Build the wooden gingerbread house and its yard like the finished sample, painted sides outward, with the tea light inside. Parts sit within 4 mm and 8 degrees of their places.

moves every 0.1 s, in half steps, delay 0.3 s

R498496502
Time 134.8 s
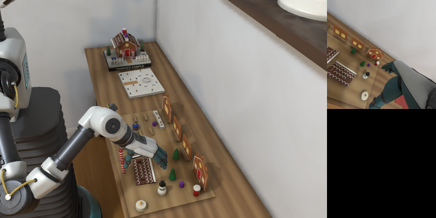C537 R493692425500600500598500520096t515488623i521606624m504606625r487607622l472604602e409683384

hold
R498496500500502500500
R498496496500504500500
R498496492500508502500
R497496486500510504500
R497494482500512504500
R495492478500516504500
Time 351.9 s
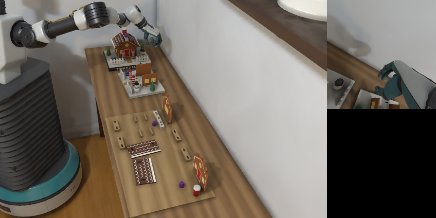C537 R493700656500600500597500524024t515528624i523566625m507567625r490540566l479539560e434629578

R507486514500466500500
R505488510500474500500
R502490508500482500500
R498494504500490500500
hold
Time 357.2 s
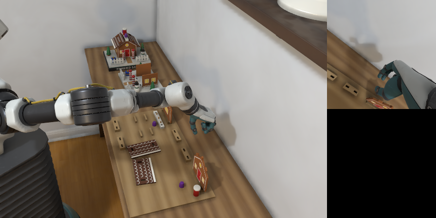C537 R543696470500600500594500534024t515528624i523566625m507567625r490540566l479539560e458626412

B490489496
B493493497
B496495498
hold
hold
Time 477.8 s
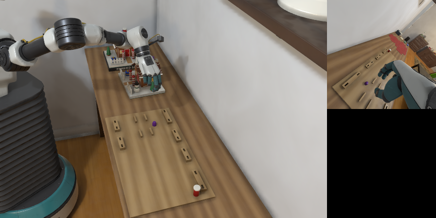C537 R496692535499600500551500414033t515523624i524571625m506571625r490541566l478539559e422620507

hold
hold
hold
hold
hold
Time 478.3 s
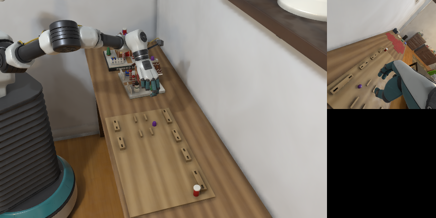C537 R495692530499600499549499413033t515523624i524571625m506571625r490541566l478539559e420620502

hold
R498508500
R500524498500498500500
R504548498
R506570498500496498500
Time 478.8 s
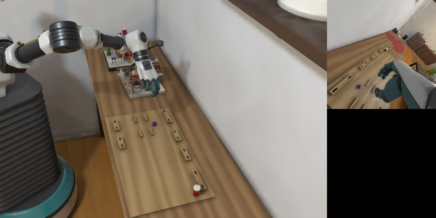C537 R495692529499600499549500413033t515523624i524571625m506571625r490541566l478539559e420620502

R508590500500496498500
R508602500500494498500
R510598499
R508588498502496500500
R504564500502496498500
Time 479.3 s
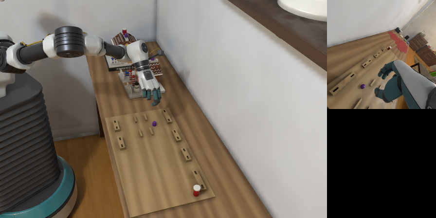C537 R497706529500600499551500414033t515523624i524571625m506571625r490541566l478539559e424626503

R500544500
R498524500
R498510500
R498500500
hold
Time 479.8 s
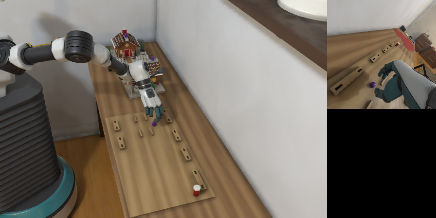C537 R499727529500600500553500416033t515523624i524571625m506571625r490541566l478539559e429632509

hold
hold
R498500500
R498506500
R498516500
R496520500t500504500i500495500m500496500
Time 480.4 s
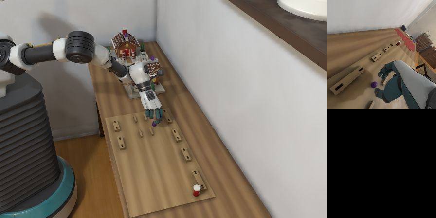C537 R499729529500600500553500415033t515523624i524571625m506571625r490541566l478539559e430633510

R498522502
R498518500m500496500
R498512500t500502500m500499500
R498504500t500506499i499496499m500497499r500500498l501500498
Rt500501500i500499500m500499500r500499500l501500500
